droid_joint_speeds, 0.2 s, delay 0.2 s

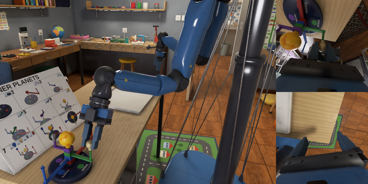R joints 12 4 111 0 -106 133, 476 -298 139, 16 -3 -99, 56 -82 12, 94. L joints 58 9 99 -17 -84 41, 287 668 127, -4 48 -88, -98 -17 -5, 25. Torso joints 688. Base. Camera -106 1075 535, 44 -81 -38, -88 -48 2

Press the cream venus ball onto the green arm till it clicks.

[0.00, 0.00, 0.00, 0.00, 0.00, 0.00, 0.00, -0.01, 0.01, -0.03, 0.00, 0.02, 0.01, 0.82, 0.000, 0.000, 0.000, 0.00]
